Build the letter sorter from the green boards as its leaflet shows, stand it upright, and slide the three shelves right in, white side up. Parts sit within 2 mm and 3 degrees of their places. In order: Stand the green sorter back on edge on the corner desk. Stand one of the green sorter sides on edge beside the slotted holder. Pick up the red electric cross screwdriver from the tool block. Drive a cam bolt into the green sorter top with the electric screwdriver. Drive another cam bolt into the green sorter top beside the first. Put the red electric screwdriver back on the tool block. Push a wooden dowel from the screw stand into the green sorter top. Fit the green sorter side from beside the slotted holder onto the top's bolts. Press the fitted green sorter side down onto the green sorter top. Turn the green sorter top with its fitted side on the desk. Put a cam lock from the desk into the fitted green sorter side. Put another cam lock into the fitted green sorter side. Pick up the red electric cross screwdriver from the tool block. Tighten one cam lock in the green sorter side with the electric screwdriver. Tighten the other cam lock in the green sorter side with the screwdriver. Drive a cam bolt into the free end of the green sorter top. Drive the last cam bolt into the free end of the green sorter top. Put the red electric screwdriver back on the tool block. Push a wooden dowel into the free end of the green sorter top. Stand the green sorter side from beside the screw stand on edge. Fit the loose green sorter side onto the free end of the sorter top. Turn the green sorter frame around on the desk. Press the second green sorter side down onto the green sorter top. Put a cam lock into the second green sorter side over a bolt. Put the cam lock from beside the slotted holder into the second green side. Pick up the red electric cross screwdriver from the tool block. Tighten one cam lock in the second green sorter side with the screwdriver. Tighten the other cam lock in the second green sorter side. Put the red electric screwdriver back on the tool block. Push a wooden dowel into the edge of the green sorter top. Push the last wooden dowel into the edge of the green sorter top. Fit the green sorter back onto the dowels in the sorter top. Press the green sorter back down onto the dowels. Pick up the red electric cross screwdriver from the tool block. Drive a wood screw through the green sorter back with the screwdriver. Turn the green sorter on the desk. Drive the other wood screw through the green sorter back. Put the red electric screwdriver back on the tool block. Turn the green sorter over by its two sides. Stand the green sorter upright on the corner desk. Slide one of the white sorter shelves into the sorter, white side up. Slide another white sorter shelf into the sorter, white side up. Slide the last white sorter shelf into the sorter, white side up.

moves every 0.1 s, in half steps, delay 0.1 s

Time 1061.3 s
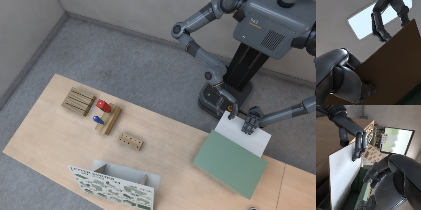C570 R564726317479552417595492471036t517521624i526573625m506573624r485573621e512713442 L593747301443491419505599485000t517459623i524446624m506448624r487449620e693724340

L492498491499502502500
L487498479
L482500471500502500500
L476500468
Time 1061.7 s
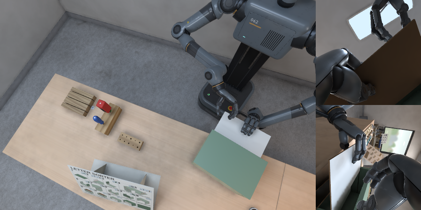C570 R564726317479552417595492471036t517521624i526573625m506573624r485573621e512713442 L592747299442490419504599485000t517459623i524446624m506448624r487449620e691724339

L476498466
L476498466
L476500466
L476498466
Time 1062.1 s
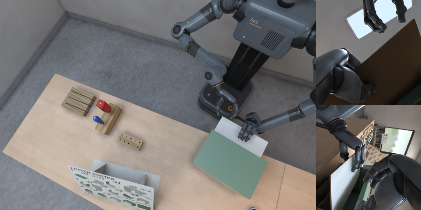C570 R564726317479552417595492470036t517521624i526573625m506573624r485573621e512713442 L587747291442490419504599485000t517459623i524446624m506448624r487449620e686725337

L478498469
L483498477
L491498488
hold
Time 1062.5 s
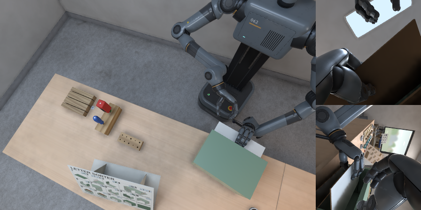C570 R564726317479552417595492470036t517521624i526573625m506573624r485573621e512713442 L582747284442490419504599485000t517459623i524446624m506448624r487449620e681726335

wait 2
Lt503475489i499515494m500507497r500503499
Lt499500500i500501500m500501500r500501500
Lt500501500i500499500m500499500r500499500
L500500500t500501500i500498500m500498500r500498500
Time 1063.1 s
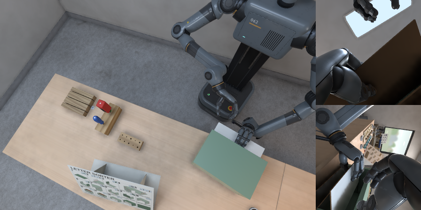C570 R564726317479552417595492471036t517521624i526573625m506573624r485573621e512713442 L582747284442490419504599485000t516462624i524445625m506447624r487449621e680726335

Lt500500499i500498499m500497499r500497500
Lt500501499i500497499r500497500
Lt500506499i501494500m500494500r499491500
Lt500507500m500494501
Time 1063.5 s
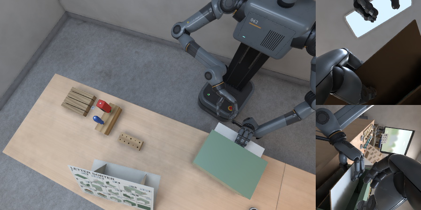C570 R564726317479552417595492470036t517521624i526573625m506573624r485573621e512713442 L581747284442490419504599485004t516464623i524442624m506444623r487446621e680726334

Li500497501m500495501
Lt500501501
Lr500499500
hold
L505500507
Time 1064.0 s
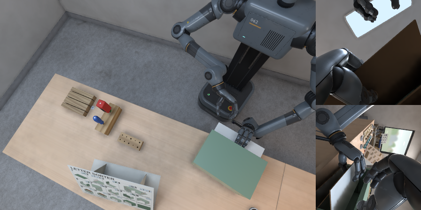C570 R564726317479552417595492471036t517521624i526573625m506573624r485573621e512713442 L582747284442490419504599485014t516469624i525438625m506438624r486438621e680726334

L512500520503500499500
L519498531504500497500
L526498540
L527500545503500499500
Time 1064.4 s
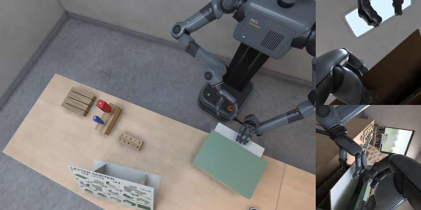C570 R564726317479552417595492471036t517521624i526573625m506573624r485573621e512713442 L585747289442492419506599487014t517469624i525438625m506438624r486438621e684725336

L528500548504500497500
L525498542
L519498531501500498500
L512500520
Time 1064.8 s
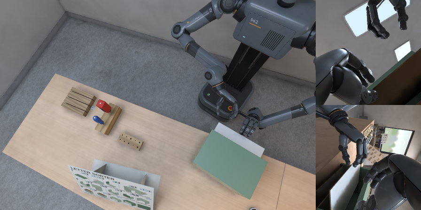C570 R564726317479552417595492471036t517521624i526573625m506573624r485573621e512713442 L590747299442495419507599489014t517469624i525438625m506438624r486438621e691724339

hold
hold
hold
hold
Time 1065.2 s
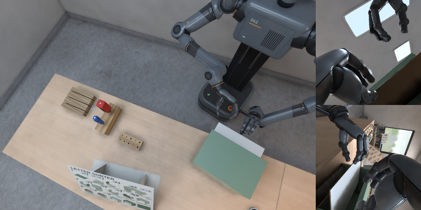C570 R564726317479552417595492471036t517521624i526573625m506573624r485573621e512713442 L591747300442495419507599489014t517469624i525438625m506438624r486438621e693723339

Lt500496500i500503500m500502500r500502500
Lt500494500i500505500m500505500r500504500
Lt500494500i500505500r500504500
Lt500494500i499505500m500505500r500504500
Lt500494500i499505500m500505500r500504500
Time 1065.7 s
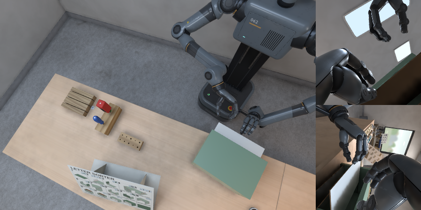C570 R564726317479552417595492471036t517521624i526573625m506573624r485573621e512713442 L591747300442495419507599489004t517463624i524443625m506443624r486442621e693723339

Li500505500m500505500r500504500
Lt501494498i500504499m500501500r500505500
Lt503480492i499512495m500505497
Lt503478490i499513494m500506497
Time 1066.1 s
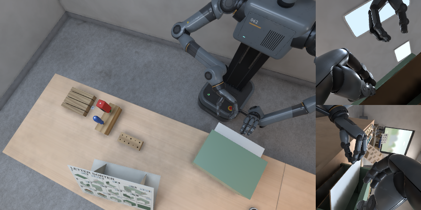C570 R564726317479552417595492471036t517521624i526573625m506573624r485573621e512713442 L591747300442495419507599489000t517458624i524447625m506447624r487447621e693723339

Lt503482493i499512496m500505498
Lt502491497i499507498m500502500
Lt501499499i500502499m500501500
L498500499t501500499m500500501
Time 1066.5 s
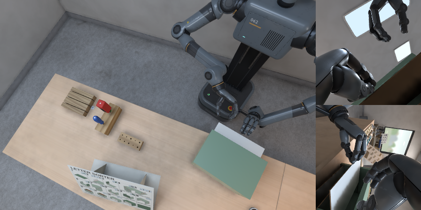C570 R564726317479552417595492471036t517521624i526573625m506573624r485573621e512713442 L591747300442495419507599489000t516456623i524447625m506448624r487448621e693723339

L492500489m500500499
L485500478t501497499
L480500470
L478500469502500501500m500501500
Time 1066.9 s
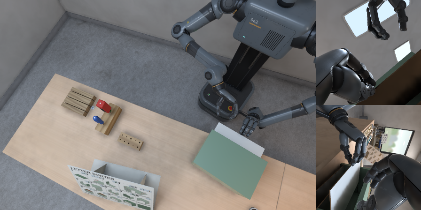C570 R564726317479552417595492471036t517521624i526573625m506573624r485573621e512713442 L589747297442495419507599489000t516458623i524447625m506448624r487448621e690724338

L478500469t503480491i499512495m500506498
L478500469t506464480i498522489m500511495
L479500468t509456470i498528484m500513492
L478500469t509458471r500504500
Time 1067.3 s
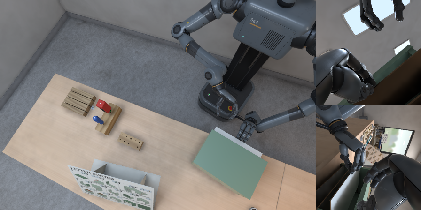C570 R564726317479552417595492470036t517521624i526573625m506573624r485573621e512713442 L584748290442495419507599490000t515453621i524448624m506448624r487448621e685725336

L481500473t510460472r500501500
L483498477t510462473
L487500481m500515492r500498500
L490500485
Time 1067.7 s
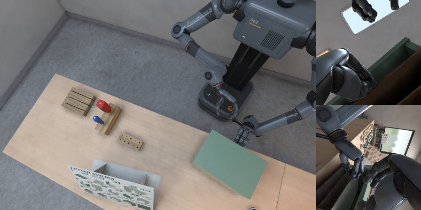C570 R564726317479552417595492470036t517521624i526573625m506573624r485573621e512713442 L580747285441495419507599489000t514450621i524448624m506447624r487450621e682725335

L491500488
L492500489
Lt509468478i498523487m500513493
Lt508474484i498519491m500510495
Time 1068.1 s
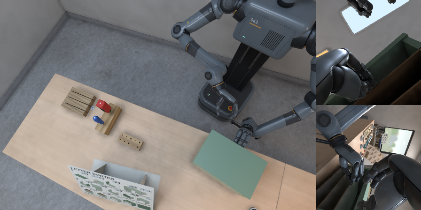C570 R564726317479552417595492471036t517521624i526573625m506573624r485573621e512713442 L579748282442495419507599489000t514450621i524448624m506447624r487448621e679725334

Lt506480488i499515493m500507496
Lt504487492i499511496m500505498
Lt503495496i499506498m500502500
R502498501 L502500501t502498498i500503500m500500501
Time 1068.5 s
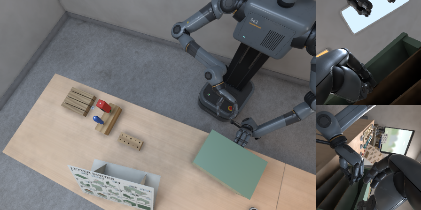C570 R564726317479552417595492471036t517521624i526573625m506573624r485573621e512713442 L578747282442496419507599490000t515454621i524447625m506447625r487448621e679725334

R508494511 L509498512t501508500i501494501m500491502r499492501
R513490521 L518496526t500526502i502477503m500475503r498483502
R518486526 L525496537t500537502i503470502m500473502r498473501
R519484527 L529494542t500531501i503471499m500476499
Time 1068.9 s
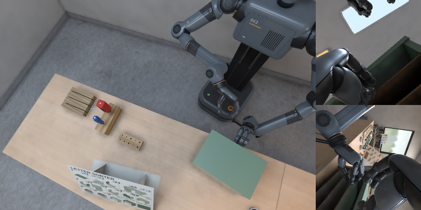C570 R566725320479552417595492471036t517521624i526573625m506573624r485573621e512713443 L581747285442496419507599490019t516469622i525437628m506431628r486437622e682725335

R518484529 L531496547i501486498r499488499
R518484529 L534496549i501492497m500494498r499491499
R518484529 L535496552t501501500i500496498
R519486527 L533496551m500500499
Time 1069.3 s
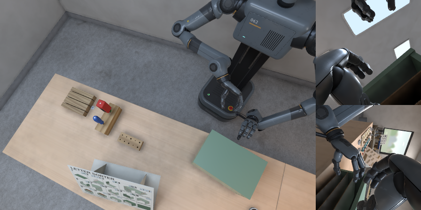C570 R570721327479552417595492471036t517521624i526573625m506573624r485573621e513714447 L589746297442496419507599490063t516493623i527415626m506414625r484416622e692723338

R519486524 L528498541i500500499
R514490520 L520498530m500501500
R508494511 L512498516t500499501
Li500501500m500501500
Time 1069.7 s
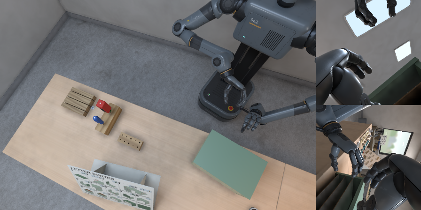C570 R573719332479552417595492471036t517521624i526573625m506573624r485573621e513715449 L594746304442496419507599490062t517493623i527415625m506414625r484415621e696722341

hold
hold
hold
hold
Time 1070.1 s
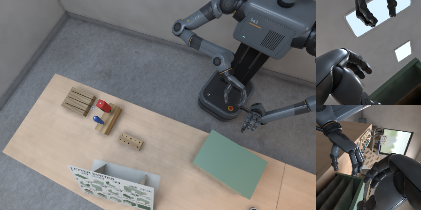C570 R573719332479552417595492471036t517521624i526573625m506573624r485573621e513715449 L594746304442496419507599490060t517492624i527415625m506415625r484415621e696722341

hold
hold
hold
hold
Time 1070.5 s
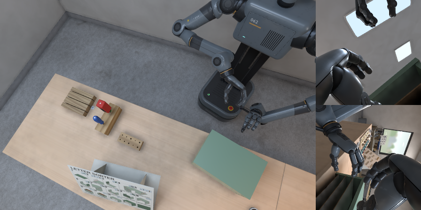C570 R573719332479552417595492471036t517521624i526573625m506573624r485573621e513715449 L594745304442496419507599490060t517492624i527415625m506415625r484415621e696722341

hold
hold
hold
hold
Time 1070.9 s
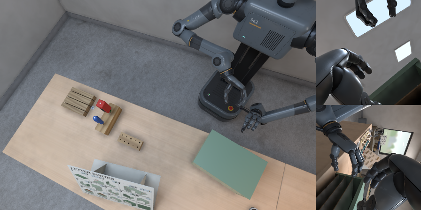C570 R573719332479552417595492471036t517521624i526573625m506573624r485573621e513715449 L594745304442496419507599490060t517492624i527415625m506415625r484415621e696722341

done
